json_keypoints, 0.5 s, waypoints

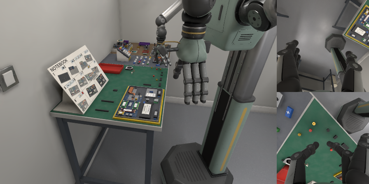R 227 -482 91, 0 0 -100, -45 89 0, 21, tips 0 -20 145, 23 101 131, 0 18 147, -23 102 129. L 396 360 360, 0 0 -100, 1 -100 0, 126, tips 0 76 145, 23 -74 147, 0 -74 147, -23 -74 147. Base. Camera 615 798 620, -14 -84 -52, -99 17 0
{"right": {"points": [227.4, -481.5, 210.7, 236.7, -499.8, 90.7, 218.3, -463.3, 90.6], "thumb": [0.0, -20.1, 145.1], "index": [23.0, 100.6, 131.0], "middle": [0.0, 18.4, 146.6], "ring": [-23.0, 102.0, 129.4]}, "left": {"points": [396.3, 359.8, 479.5, 396.9, 287.2, 359.2, 395.7, 433.3, 359.8], "thumb": [0.0, 75.7, 144.9], "index": [23.0, -74.0, 146.6], "middle": [0.0, -74.0, 146.6], "ring": [-23.0, -74.0, 146.6]}, "base": [0.0, 0.0, 0.000]}

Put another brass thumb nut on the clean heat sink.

{"right": {"points": [196.8, -530.8, 176.3, 205.1, -549.1, 56.2, 188.1, -511.8, 56.4], "thumb": [0.0, -20.3, 145.1], "index": [23.0, 103.6, 128.1], "middle": [0.0, 18.6, 146.6], "ring": [-23.0, 102.2, 129.2]}, "left": {"points": [396.8, 359.8, 479.5, 397.4, 287.1, 359.3, 396.2, 433.2, 359.7]}, "base": [0.0, -0.1, 0.000]}
